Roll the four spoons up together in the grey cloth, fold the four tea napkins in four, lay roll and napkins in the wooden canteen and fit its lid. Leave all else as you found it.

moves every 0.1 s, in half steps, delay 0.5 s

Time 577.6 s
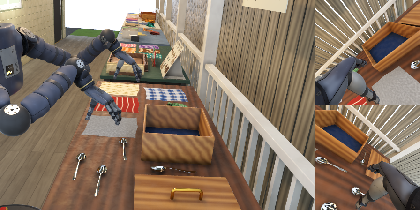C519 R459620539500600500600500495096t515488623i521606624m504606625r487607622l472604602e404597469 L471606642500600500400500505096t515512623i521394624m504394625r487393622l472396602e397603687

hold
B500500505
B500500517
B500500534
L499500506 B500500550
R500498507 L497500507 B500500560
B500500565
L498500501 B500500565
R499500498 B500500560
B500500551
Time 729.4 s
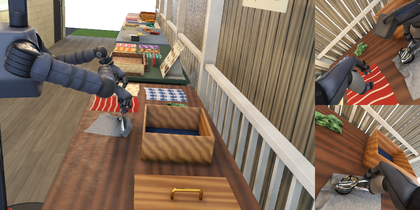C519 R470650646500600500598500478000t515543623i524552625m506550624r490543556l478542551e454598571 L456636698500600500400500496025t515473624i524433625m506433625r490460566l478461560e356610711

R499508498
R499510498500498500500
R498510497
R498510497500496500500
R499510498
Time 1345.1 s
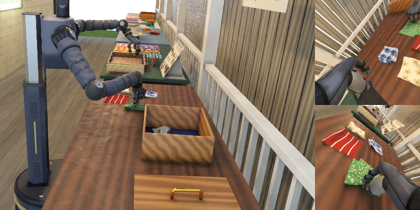C519 R482659704500600503517497599000t514536625i523549625m507552626r490543556l478542551e438615612 L466611833499600500409499541021t516471624i523435625m507435625r490460566l479461560e367571852

R508442501503506500500
R509442496502506499500
R508444494503506500500
R508450494503506500500
R507458493502504499500
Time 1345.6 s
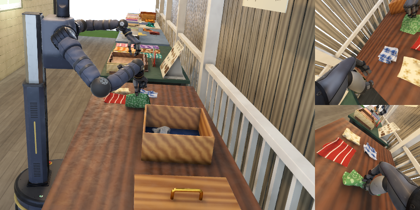C519 R483643709500600503518497598000t514536625i523549625m507552626r490543556l478542551e444612615 L466611833499600500409499541021t516471624i523435625m507435625r490460566l479461560e367571852

R505466494502504499500
R504474495
R502486499500502500500
hold
hold
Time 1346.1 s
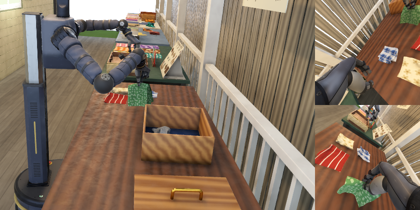C519 R485628708501600506524494597000t514536625i523549625m507552626r490543556l478542551e447607614 L466611833499600500409499541021t516471624i523435625m507435625r490460566l479461560e367571852

hold
hold
hold
hold
hold
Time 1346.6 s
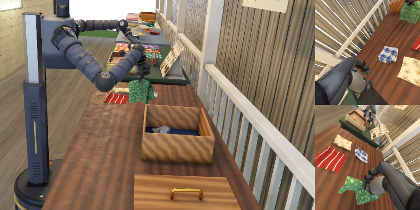C519 R486624707501600506526494596000t514536625i523549625m507552626r490543556l478542551e448605614 L466611833499600500409499541021t516471624i523435625m507435625r490460566l479461560e367571852

hold
hold
hold
hold
hold
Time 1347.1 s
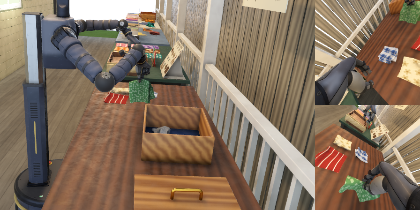C519 R486624707501600506526494596000t514536625i523549625m507552626r490543556l478542551e448605614 L466611833499600500409499541021t516471624i523435625m507435625r490460566l479461560e367571852

hold
hold
hold
hold
hold
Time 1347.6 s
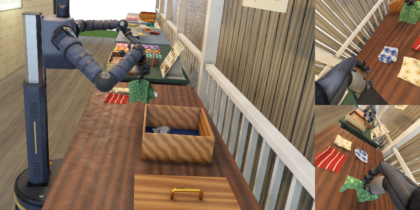C519 R486624707501600506526494596000t514536625i523549625m507552626r490543556l478542551e448605614 L466611833499600500409499541021t516471624i523435625m507435625r490460566l479461560e367571852

hold
hold
hold
hold
hold
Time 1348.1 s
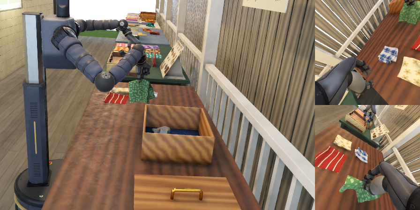C519 R486624707501600506526494596000t514536625i523549625m507552626r490543556l478542551e448605614 L466611833499600500409499541021t516471624i523435625m507435625r490460566l479461560e367571852

hold
hold
hold
hold
hold
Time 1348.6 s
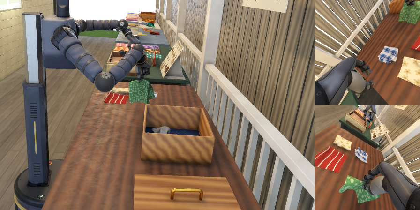C519 R486624707501600506526494596000t514536625i523549625m507552626r490543556l478542551e448605614 L466611833499600500409499541021t516471624i523435625m507435625r490460566l479461560e367571852

hold
hold
R502490496500502500500
R504478492502504499500
R507466490502506499500
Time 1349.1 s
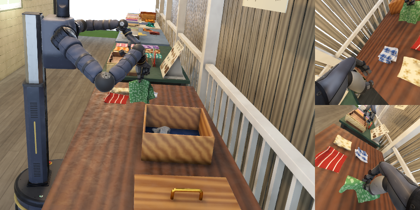C519 R486624707501600506526494596000t514536625i523549625m507552626r490543556l478542551e448605614 L466611833499600500409499541021t516471624i523435625m507435625r490460566l479461560e367571852

R509460489502508499500
R512452486502510499500
R513446483503510500500
R515438480502512499500
R517434473502514499500
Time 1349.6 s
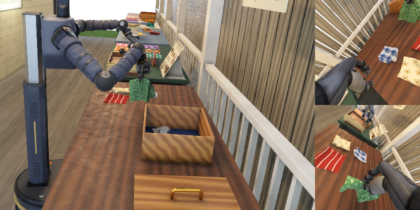C519 R487621706502600507528493596000t514536625i523549625m507552626r490543556l478542551e449604613 L466611833499600500409499541021t516471624i523435625m507435625r490460566l479461560e367571852

R522436465502518499500
R526444457502520499500
R530454446502520499500
R533464440502522499500
R535474436502524499500
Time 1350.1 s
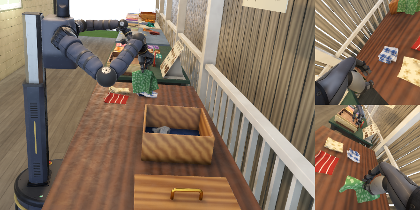C519 R490606702504600508537491592000t514536625i523549625m507552626r490543556l478542551e451598612 L466611833499600500409499541021t516471624i523435625m507435625r490460566l479461560e367571852

R535484433502522499500
R537490432502522499500
R537492432502522499500
R536494430500522500500
R534492431499522498500
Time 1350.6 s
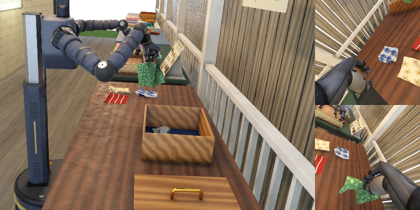C519 R499592687506599509555489583000t514536625i523549625m507552626r490543556l478542551e449591606 L466611833499600500409499541021t516471624i523435625m507435625r490460566l479461560e367571852

R534494431500522497500
R536494430502522499500
R536494430502520499500
R535496433500518497500
R534498431499518498500
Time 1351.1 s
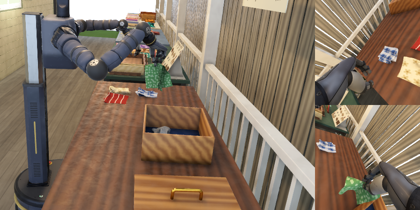C519 R509590668509599509571487569000t514536625i523549625m507552626r490543556l478542551e442587598 L466611833499600500409499541021t516471624i523435625m507435625r490460566l479461560e367571852

R534498431499518498500
R533498430500518497500e486488488
R533500430500518497500e487490489
R533500430500516497500e494494495
R534500431500516497500e499496498
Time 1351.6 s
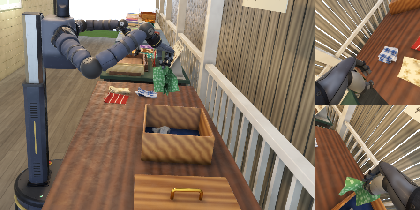C519 R519588649512599508583485554000t514536625i523549625m507552626r490543556l478542551e437584593 L466611833499600500409499541021t516471624i523435625m507435625r490460566l479461560e367571852

R534500431500516497500e503496500
R534500431499516498500e508496504
R534500431500518497500e508496504
R534500431500518497500e509496506
R533500430500516497500
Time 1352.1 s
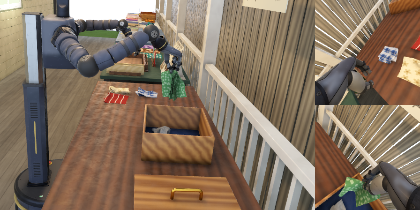C519 R528588629515599507590483539000t513536625i523549625m507552626r490543556l478542551e434582591 L466611833499600500409500541021t516471624i523435625m507435625r490460566l479461560e367571852

R534500431499516498500
R534502431499516498500
R534504431500516497500
R534514434499516496500
R533524437499516496500
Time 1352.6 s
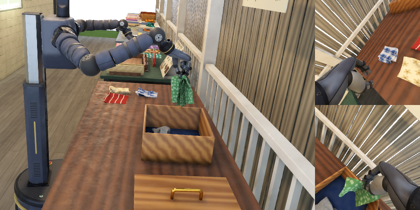C519 R538588609518598505595481524000t513536625i523549625m507552626r490543556l478542551e436581592 L466611833499600500409500541021t516471624i523435625m507435625r490460566l479461560e367571852

R528536446499514496500
R522546459499510496500
R515550472499506496500
R510548483499504496500
R509540489499504496500
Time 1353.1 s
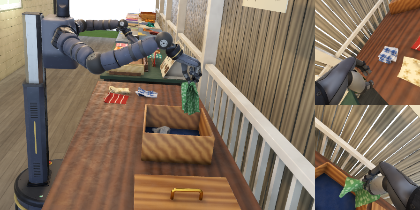C519 R548591590520598502597479510000t513536625i523549625m507552626r490543556l478542551e442579596 L466611833499600500409499541021t516471624i523435625m507435625r490460566l479461560e367571852

R506534491499502496500
R504526495500502497500
R504516495
R502508496
R500502500499500498500
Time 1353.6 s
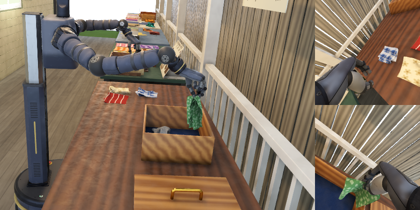C519 R553602581524597501597476503000t513536625i523549625m507552626r490543556l478542551e444582598 L466611833499600500409499541021t516471624i523435625m507435625r490460566l479461560e367571852

hold
hold
R499498498
hold
hold
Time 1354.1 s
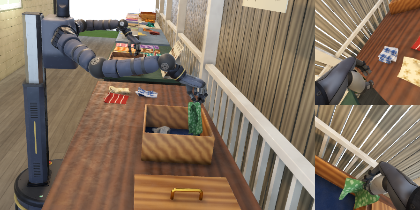C519 R554609579526597501597474501000t513536625i523549625m507552626r490543556l478542551e444585599 L466611833499600500409499541021t516471624i523435625m507435625r490460566l479461560e367571852

hold
hold
hold
hold
hold
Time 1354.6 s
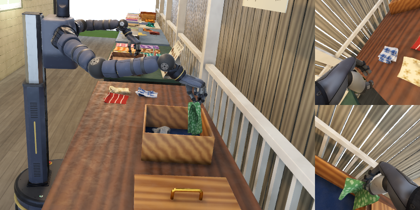C519 R554608579526597500596474501000t513536625i523549625m507552626r490543556l478542551e444585599 L466611833499600500409499541021t516471624i523435625m507435625r490460566l479461560e367571852

hold
hold
R503506500
R506514501502500499500
R508522501500500497500
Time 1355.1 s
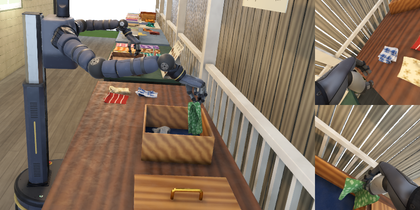C519 R554608579526597500596474501000t513536625i523549625m507552626r490543556l478542551e444585599 L466611833499600500409499541021t516471624i523435625m507435625r490460566l479461560e367571852

R510526500499500496500
R510530500499500496500
R512532499501500494500
R513532501501500494500
R512532499499500496500
R510534500499500496500
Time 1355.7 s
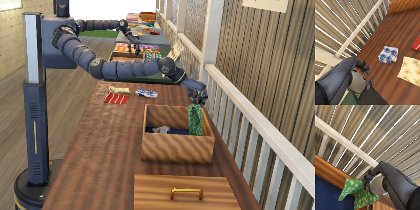C519 R555612580528596501596472501000t513536625i523549625m507552626r490543556l478542551e445586600 L466611833499600500409499541021t516471624i523435625m507435625r490460566l479461560e367571852

R507534500501502494500
R504534499501502494500
R500532500499500496500
R496534501499500496500
R493534500499500496500
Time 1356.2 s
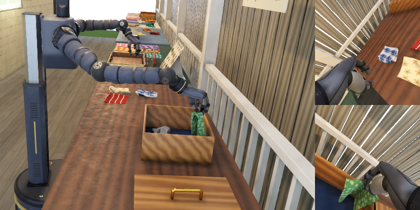C519 R559621579532595501595468502000t513536625i523549625m507552626r490543556l478542551e446590602 L466611833499600500409499541021t516471624i523435625m507435625r490460566l479461560e367571852

R486530500499500496500
R480526500499500496500e468518479
R474524499
R473522500500500497500
R473522500
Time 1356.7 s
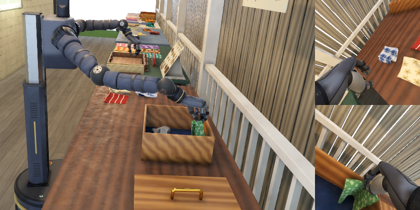C519 R559631580536593501593464501000t513536625i523549625m507552626r490543556l478542551e445595604 L466611833499600500409499541021t516471624i523435625m507435625r490460566l479461560e367571852

R473524500
R474522499
R476524500501498502500
R477522499
R480520500500500503500
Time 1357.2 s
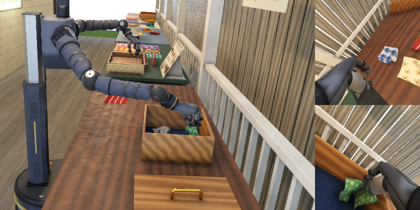C519 R553638579539592500592461501000t513536625i523549625m507552626r490543556l478542551e437600599 L466611833499600500409499541021t516471624i523435625m507435625r490460566l479461560e367571852

R483518500501500504500
R487514499
R493506500
hold
hold
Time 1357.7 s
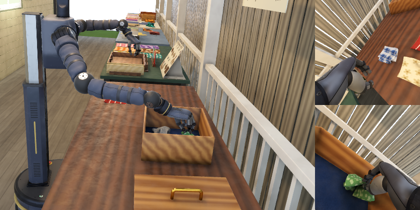C519 R546644579539592501592461501000t513536625i523549625m507552626r490543556l478542551e429602595 L466611833499600500409499541021t516471624i523435625m507435625r490460566l479461560e367571852

hold
hold
hold
hold
R502494499
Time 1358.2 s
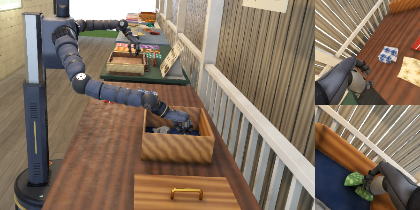C519 R544646579537593501593463501000t513536625i523549625m507552626r490543556l478542551e427603594 L466611833499600500409499541021t516471624i523435625m507435625r490460566l479461560e367571852

R503486500500502503500
R504478502499502506500
R506472501499500506500
R506468501499500506500
R507466503499500506500
R507462503500500507500
R504458502500500507500
R500458503499500508500
R497460502500500510500
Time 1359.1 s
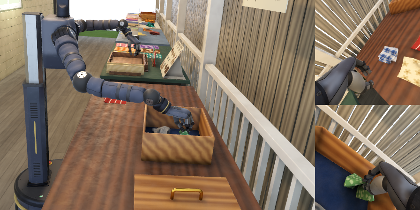C519 R545642579534594500594466501000t513536625i523549625m507552626r490543556l478542551e428600594 L466611833499600500409499541021t516471624i523435625m507435625r490460566l479461560e367571852

R491460501500500510500
R485464503500500510500
R481466504501500512500
R476468505501500512500
R476470505500500510500
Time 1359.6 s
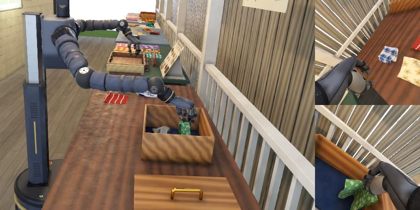C519 R546632580528596500596472501000t513536625i523549625m507552626r490543556l478542551e432595593 L466611833499600500409499541021t516471624i523435625m507435625r490460566l479461560e367571852

R478474504500500510500
R480478502500500510500
R482482503500500507500
R487486502500500507500
R491490501
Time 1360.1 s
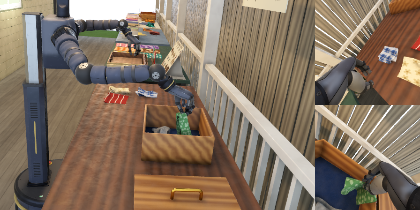C519 R541622581518598500598482501000t513536625i523549625m507552626r490543556l478542551e431590591 L466611833499600500409499541021t516471624i523435625m507435625r490460566l479461560e367571852

R496494501
hold
hold
hold
hold
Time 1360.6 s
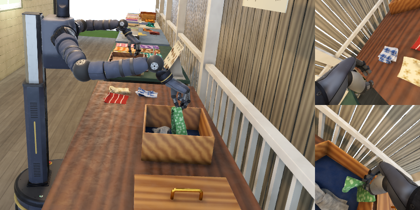C519 R536616582510600500600490501000t513536625i523549625m507552626r490543556l478542551e430586589 L466611833499600500409499541021t516471624i523435625m507435625r490460566l479461560e367571852

hold
hold
R500502500 L500502500
R500514500e499510498 L500514500e500514500
R498530501e499526498 L500532500e500532500
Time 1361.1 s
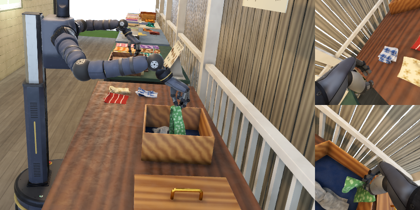C519 R535616582509600500600491501000t513536625i523549625m507552626r490543556l478542551e430586589 L466611833499600500409499541021t516471624i523435625m507435625r490460566l479461560e367571852

R500542500e499536498 L500544500e500538500
R501548502e500540500 L500546500e500538500
R500540500e500538500 L500538500e500538500
R500532500e500536500 L499532498e500536500
R499518498e503530500 L500520500e500532500
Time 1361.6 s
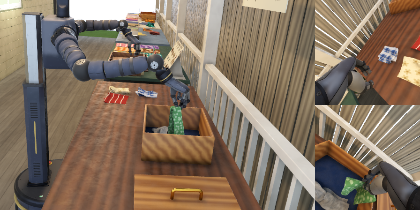C519 R535617582509600500600491501000t513536625i523549625m507552626r490543556l478542551e429587589 L466612833499600500409499541021t516471624i523435625m507435625r490460566l479461560e367572852

hold
hold
hold
hold
hold
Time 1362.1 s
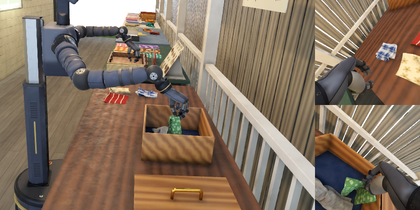C519 R535628582509600500600491501000t513536625i523549625m507552626r490543556l478542551e429597588 L466623833499600500409499541021t516471624i523435625m507435625r490460566l479461560e367583852

hold
hold
hold
hold
hold
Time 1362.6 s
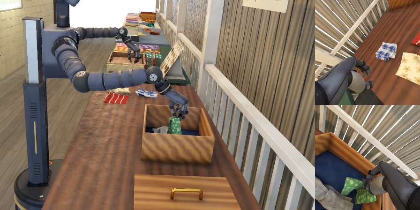C519 R535629582509600500600491501000t513536625i523549625m507552626r490543556l478542551e429599589 L466625833499600500409500541021t516471624i523435625m507435625r490460566l479461560e367585852

hold
hold
hold
hold
hold
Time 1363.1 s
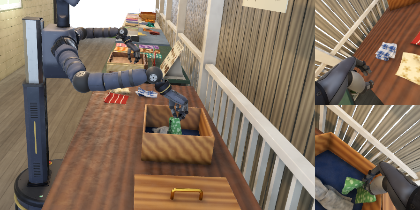C519 R535629582509600500600491501000t513536625i523549625m507552626r490543556l478542551e429599589 L466625833499600500409500541021t516471624i523435625m507435625r490460566l479461560e367585852

hold
hold
hold
hold
hold
